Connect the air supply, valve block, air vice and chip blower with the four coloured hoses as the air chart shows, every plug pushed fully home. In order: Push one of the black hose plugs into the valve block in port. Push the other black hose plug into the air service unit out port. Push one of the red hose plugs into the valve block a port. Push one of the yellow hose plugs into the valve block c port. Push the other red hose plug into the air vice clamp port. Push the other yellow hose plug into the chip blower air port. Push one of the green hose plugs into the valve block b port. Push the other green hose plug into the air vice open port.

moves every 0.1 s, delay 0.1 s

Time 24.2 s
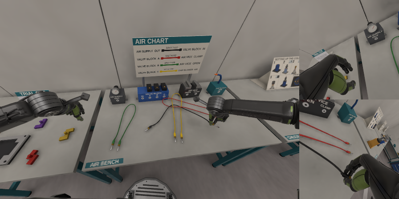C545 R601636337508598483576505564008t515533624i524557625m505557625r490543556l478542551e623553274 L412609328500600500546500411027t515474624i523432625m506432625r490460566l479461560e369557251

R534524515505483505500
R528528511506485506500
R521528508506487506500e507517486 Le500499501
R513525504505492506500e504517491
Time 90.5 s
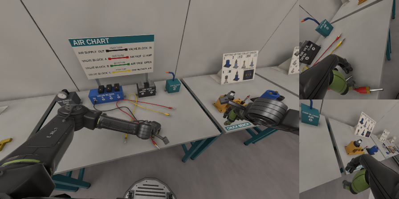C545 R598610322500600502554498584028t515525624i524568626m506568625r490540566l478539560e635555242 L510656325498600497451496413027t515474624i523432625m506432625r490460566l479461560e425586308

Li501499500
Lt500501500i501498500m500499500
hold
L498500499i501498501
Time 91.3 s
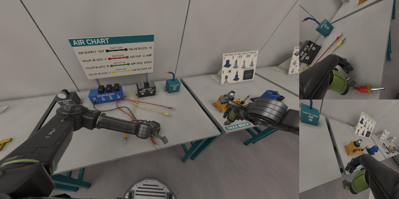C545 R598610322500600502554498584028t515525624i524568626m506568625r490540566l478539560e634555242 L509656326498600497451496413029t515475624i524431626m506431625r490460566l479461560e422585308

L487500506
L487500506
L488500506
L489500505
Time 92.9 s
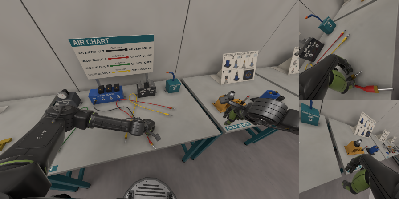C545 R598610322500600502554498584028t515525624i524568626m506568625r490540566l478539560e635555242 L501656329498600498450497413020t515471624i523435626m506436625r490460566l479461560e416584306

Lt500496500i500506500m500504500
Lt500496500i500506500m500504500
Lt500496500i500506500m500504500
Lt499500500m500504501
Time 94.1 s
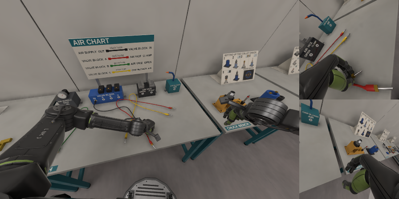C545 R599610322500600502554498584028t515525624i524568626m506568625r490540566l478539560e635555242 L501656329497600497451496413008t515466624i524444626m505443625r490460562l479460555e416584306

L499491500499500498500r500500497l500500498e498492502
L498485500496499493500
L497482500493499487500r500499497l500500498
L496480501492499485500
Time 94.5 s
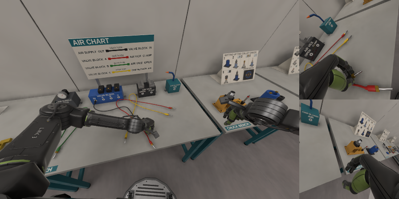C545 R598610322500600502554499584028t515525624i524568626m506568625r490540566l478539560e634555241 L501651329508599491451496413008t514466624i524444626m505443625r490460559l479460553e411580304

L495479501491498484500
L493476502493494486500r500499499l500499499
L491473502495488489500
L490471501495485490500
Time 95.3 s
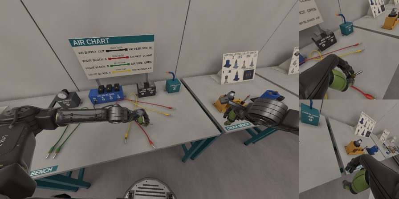C545 R599610322500600502554499584028t515525624i524568626m506568625r490540566l478539560e635555241 L495628331546588485481493402008t514466624i524444626m505443625r490458556l478458551e394574294

L487474501495485490500
L485477502495485490500
L483480502496485491500
L481481503496485492500
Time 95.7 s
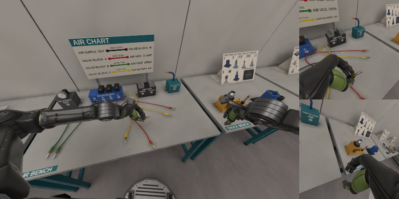C545 R599609322500600502554498584028t515525624i524568626m506568625r490540566l478539560e635555241 L490617332561579491502488401008t514466624i524444626m505443625r490458556l478458551e387573287

L478483504496484493500
L475485505496484495500
L471488506496483497500
L467491506497482498500e488490484
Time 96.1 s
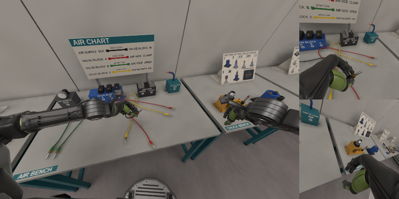C545 R599609322500600502554498584028t515525624i524568626m506568625r490540566l478539560e635555242 L479611335568573503525481405008t514466624i524444626m505443625r490458556l478458551e381571280

L465494507497482499500
L463497507497483499500
L462499507497482498500
L461500507496482498500
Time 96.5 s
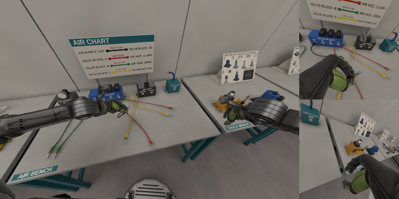C545 R599610322500600502554498584028t515525624i524568626m506568625r490540566l478539560e635555242 L463609339567572519550475417008t514466624i524444626m505443625r490458556l478458551e376567272

L462499506496482499500
L462499504497482499500
L463499503498482498500t505471488r500499499
L463499502499482497500
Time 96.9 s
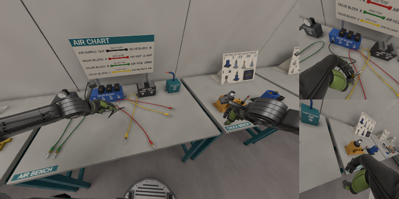C545 R599610322500600502554498584028t515525624i524568626m506568625r490540566l478539560e635555242 L446609342562571533569470435008t514466624i524444626m505443625r490458556l478458551e372565264

L463500501498482497500
L465499500498482497500
L466499500498482497500
L468499499498482497500
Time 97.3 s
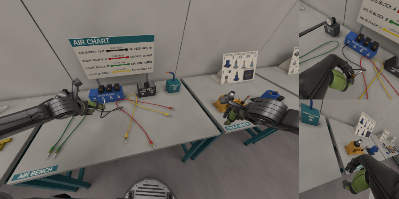C545 R599610323500600502554498584028t515525624i524568626m506568625r490540566l478539560e635555242 L430609344555569547583464457008t514466624i524444626m505443625r490457556l478458550e370562257

L469499499498482497500
L468499501497484498500
L465499502495485498500
L461498504492486498500
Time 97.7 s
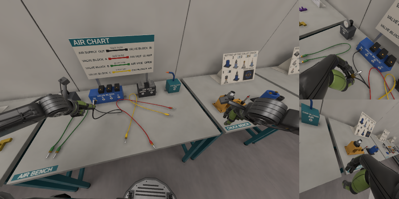C545 R599610323500600502554498584028t515525624i524568626m506568625r490540566l478539560e635555242 L415609345544570556589459481008t514466624i524444626m505443625r490457556l478458550e369561254

L461498505489488499500
L476498503492493499500
L493499501
hold
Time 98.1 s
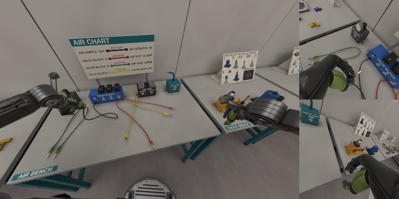C545 R599610323500600502554498584028t515525624i524568626m506568625r490540566l478539560e635555242 L404609346540575553590456496008t514466624i524444626m505443625r490457556l478458550e369560254

hold
hold
hold
hold
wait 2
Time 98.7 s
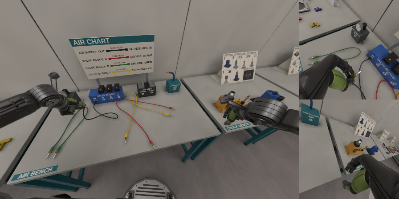C545 R599610323500600502554498584028t515525624i524568626m506568625r490540566l478539560e635555242 L404609346540575553590456495008t514466624i524444626m505443625r490457556l478458550e369560254

B501501501
B508506509
L500499500 B519515522
B530524534
B538531542
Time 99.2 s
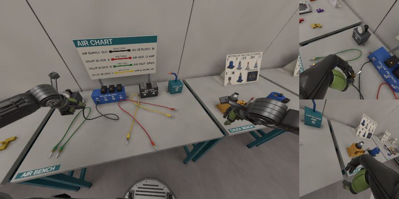C544 R598610323499600503555498584028t515525624i524568626m506568625r490540566l478539560e631555249 L403608347539575554590457495008t514466624i524444626m505443625r490457556l478458550e365561257

B543535548
L498501501 B544536550
B541533547
B535528540
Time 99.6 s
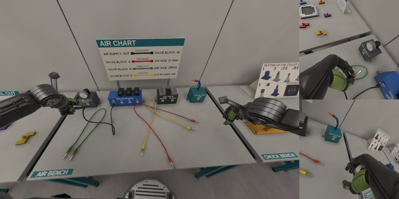C545 R599610322500600501554499584028t515525624i524568626m506568625r490540566l478539560e634554245 L404610346540575553590456496008t514466624i524443626m505443625r490457556l478458550e368560253

B526521530
B515512518
Lt505472488i496516493
hold
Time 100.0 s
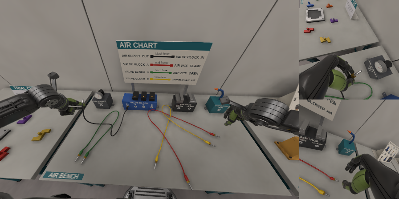C545 R600609321501600501555498584028t515525624i524568626m506568625r490540566l478539560e637555239 L405610345540575553589456495008t514466624i524443626m505443625r490457556l478458550e371560252

hold
hold
hold
hold
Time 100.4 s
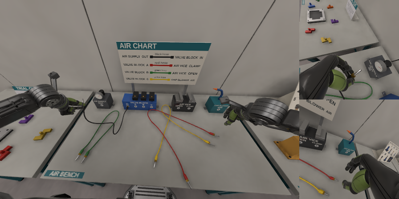C545 R599610323500600502554498584028t515525624i524568626m506568625r490540566l478539560e634555243 L404609347539575553590456495007t515466624i522443626m505443625r490457556l478458550e369561255

hold
hold
hold
L501515500493503501500
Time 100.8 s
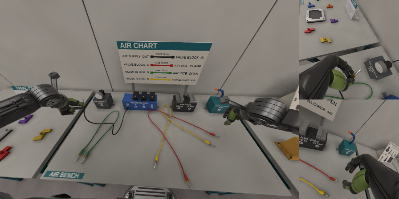C545 R599610322500600502554498584028t515525624i524568626m506568625r490540566l478539560e635555242 L404609346540575553590456495007t515466624i522443626m505443625r490457556l478458550e369560254

L500533501486507501500
L500540502483508501500
L499539502483508501500
L500538501483508501500t503472488m500511494
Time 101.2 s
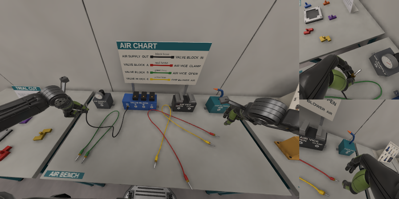C545 R599610323500600502554498584028t515525624i524568626m506568625r490540566l478539560e635555242 L404624347543584532590456496007t515466624i522443626m505443625r490457556l478458550e372566263

L500538500483508501500
L500538501483508501500
R500499499 L500535501485508502500
L501521500491505501500
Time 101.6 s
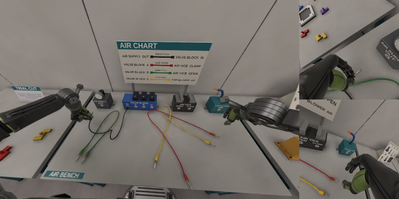C545 R599610322500600502554498584028t515525624i524568626m506568625r490540566l478539560e635555242 L404641346544590504590456496007t515466624i522443626m505443625r490457556l478458550e378573274

L500506499497501501500
L500499499
hold
hold
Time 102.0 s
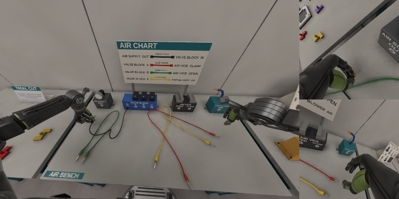C545 R599610322500600502554498584028t515525624i524568626m506568625r490540566l478539560e635555242 L404645346543590498590457496007t515466624i522443626m505443625r490457556l478458550e379574275

Lt502472488
hold
L500499501
hold
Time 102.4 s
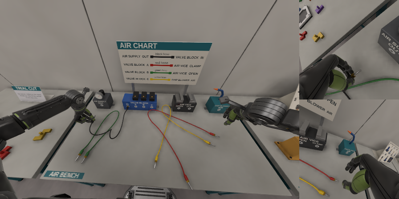C545 R599610322500600502554498584028t515525624i524568626m506568625r490540566l478539560e635555242 L404645346543590498590457496007t514465624i522443626m505443625r490457556l478458550e380574276

hold
hold
L501500515e508500513
L502502531501500500500
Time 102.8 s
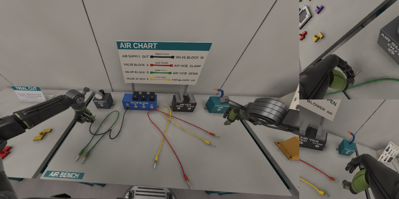C545 R599609322500600502554498584028t515525624i524568626m506568625r490540566l478539560e635555242 L404645350543590498590457496007t514465624i522443626m505443625r490457556l478458550e381574278

L503503537
L503503535501500500500
L503501530502500500500
L501500523
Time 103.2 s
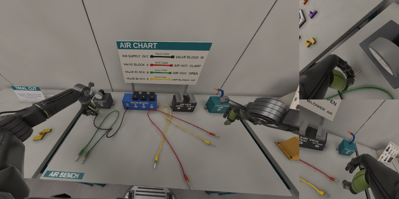C545 R599609322500600502554499584028t515525624i524568626m506568625r490540566l478539560e635554241 L406647365544590499590456495007t514465624i522443626m505443625r490457556l478458550e391577289

L500499516
L500499511
L500499507
L500499505
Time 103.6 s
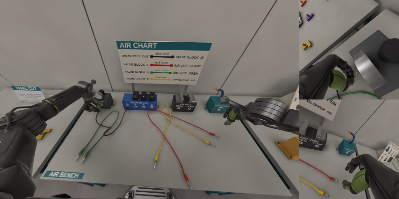C545 R599609322500600502554498584028t515525624i524568626m506568625r490540566l478539560e635555241 L406647371544590500590456495007t514465624i522443626m505443625r490457556l478458550e396577294

L500499505t501473489m500510495
L500499504
L501499502
hold
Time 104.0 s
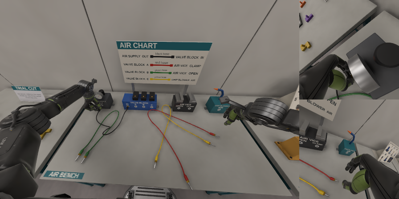C545 R599609322500600502554498584028t515525624i524568626m506568625r490540566l478539560e635555241 L406647373544590500590456495007t514465624i522443626m506443625r490457556l478458550e398578296

L500498499
hold
hold
hold
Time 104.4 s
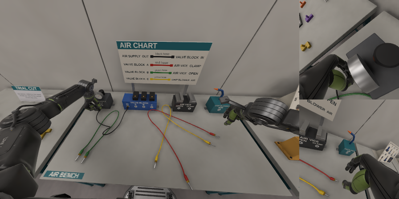C545 R599609322500600502554498584028t515525624i524568626m506568625r490540566l478539560e635555241 L406647373544590500590456495007t514465624i522443626m506443625r490457556l478458550e398578296

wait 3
L500499502
L500499505
L501498507
L501498507
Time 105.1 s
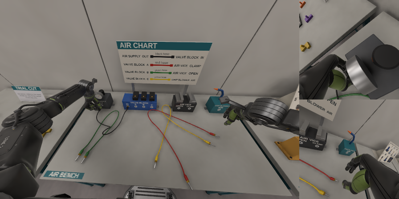C545 R599609322500600502554498584028t515525624i524568626m506568625r490540566l478539560e635555241 L406647374544590500590456495007t514465624i522443626m506443625r490457556l478458550e400578298

L502498507501500500500
L503498507
Lt506474489m500511495
hold
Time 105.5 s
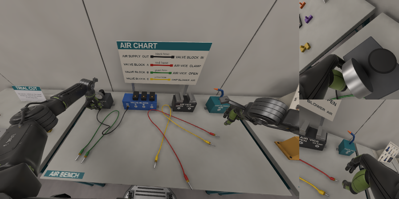C545 R599609323500600502554498584028t515525624i524568626m506568625r490540566l478539560e635555242 L406647377544590500590456495002t509462623i522445625m506444624r490457556l478458550e403577300

Lt508483493i500507497
Lt507489496i500505498m500508496r500500501l500500501
Lt506494499i501502500m500505498r500500502l501501502
Lt506496499i501500500m500504498r500501502
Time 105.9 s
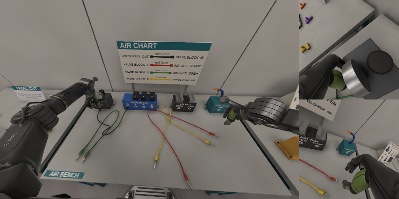C545 R599609323500600502554498584028t515525624i524568626m506568625r490540566l478539560e635555242 L406646377544590500590457495000t510457622i522451623m506444625r490457556l478458551e402577300

L503503500t506504501i501493501m500498499r500502503l501501504
L503503499t505513502i502486502m500492500r500502506l501502504
Lt504516503i502484502m500490501r500501505l500501506
Lt503516502i500488501m500490501l500501504
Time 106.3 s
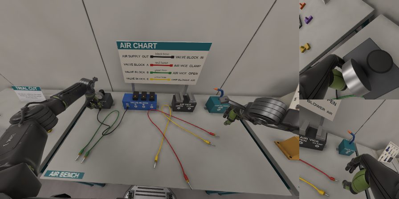C545 R599609323500600502554498584028t515525624i524568626m506568625r490540566l478539560e635555242 L406646377544590500590456495009t514464623i524441625m506439625r490460561l479460555e402578300

Lt501508501r500500502l500500503
Lt500502500i499498500m500499500r500500502
Lt500499500r500500502
L499499497504498500500r500500502
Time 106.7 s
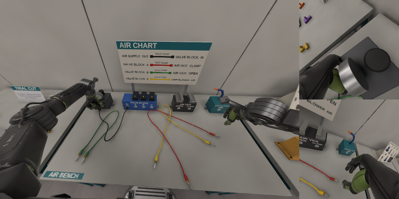C545 R599609322500600502554498584028t515525624i524568626m506568625r490540566l478539560e635555241 L407647377544590500590456495027t515475624i524433625m506432625r490459564l479461559e402578299

L499500494510496501500
L500500490514495502500e472499476
L500500489515494502500
L500501489515494501500
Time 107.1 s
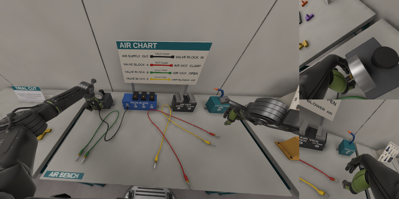C545 R599609322500600502554498584028t515525624i524568626m506568625r490540566l478539560e635555241 L406647374541590517591459494026t515474624i524433625m506433625r490460566l479461559e391578289

L500501490516494501500
L501501490516494502500
L501501490515494502500
L501501490515494501500
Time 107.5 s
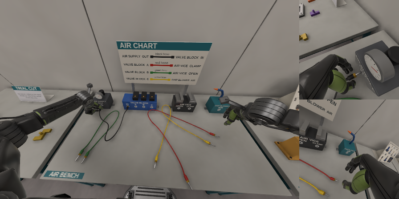C545 R599610322500600502554498584028t515525624i524568626m506568625r490540566l478539560e635555241 L406648371536584542593464493026t515474624i524433625m506433625r490460566l479461559e384579280

L501501491516494501500
L500501491516493502500
L500502490515493502500
L501501492512495501500
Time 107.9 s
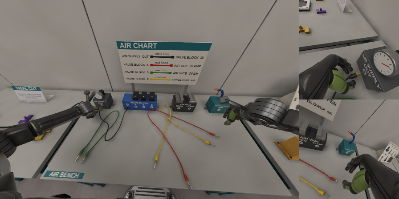C545 R599610322500600502554498584028t515525624i524568626m506568625r490540566l478539560e635555242 L406648368528572564594468495026t515474624i524433625m506433625r490460566l479461559e381582274

hold
hold
hold
hold
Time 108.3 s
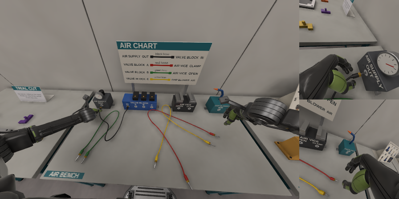C545 R599610322500600502554498584028t515525624i524568626m506568625r490540566l478539560e635555242 L406648367526567570595469495026t515474624i524433625m506433625r490460566l479461559e381583273

L499498502493503499500
L499497504486505499500
L499497505484506498500
L499497505484507498500
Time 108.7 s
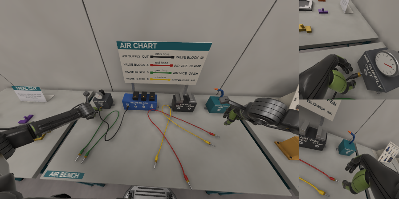C545 R599610322500600502554498584028t515525624i524568626m506568625r490540566l478539560e635555242 L406648369531577556594466495026t515474624i524433625m506433625r490460566l479461559e382580276

L499497505484507498500
L499497505484506498500
L499497506484506498500
L499497506485506498500
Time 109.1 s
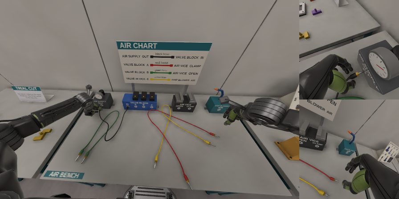C545 R599610322500600502554498584028t515525624i524568626m506568625r490540566l478539560e635555242 L406648370538587532592461494026t515474624i524433625m506433625r490460566l479461559e386579283

L499497505485506498500
L499498505484507499500
L499498506484507499500
L500498505485506499500
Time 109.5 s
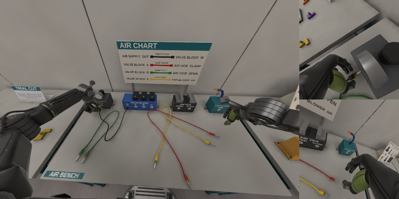C545 R599610322500600502554498584028t515525624i524568626m506568625r490540566l478539560e635555241 L406648372543590506590457495026t515474624i524433625m506433625r490460566l479461559e394578293

L501498502491503499500
hold
hold
hold
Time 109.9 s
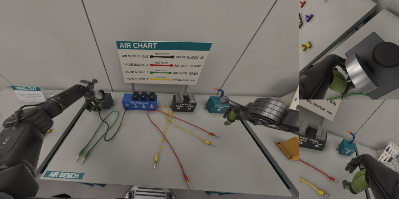C545 R599610322500600502554498584028t515525624i524568626m506568625r490540566l478539560e635555241 L406647372544590498590456496026t515474624i524433625m506433625r490460566l479461559e399578296

L499499499
hold
L499499500
hold
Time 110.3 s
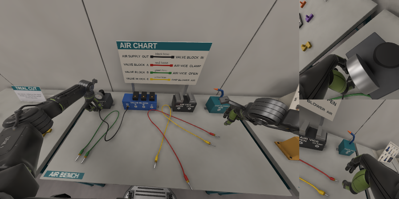C545 R599610322500600502554498584028t515525624i524568626m506568625r490540566l478539560e635555241 L406647373544590498590456496026t515474624i524433625m506433625r490460566l479461559e399578296

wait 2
Lt500496500i500505500m500505500
hold
Lt500496500i500505500m500505500
Lt500496500i500506500m500505500
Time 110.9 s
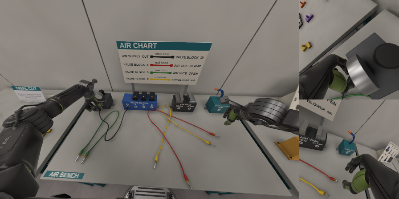C545 R599610322500600502554498584028t515525624i524568626m506568625r490540566l478539560e635555241 L406647373544590498590456496018t515470624i524437626m506437625r490460566l479461559e399578297

Lt500496500i500505500m500505500
Lt500496500i500506500m500505500
Lt500496500i500506500m500505500
Lt500501500i500504500m500505500
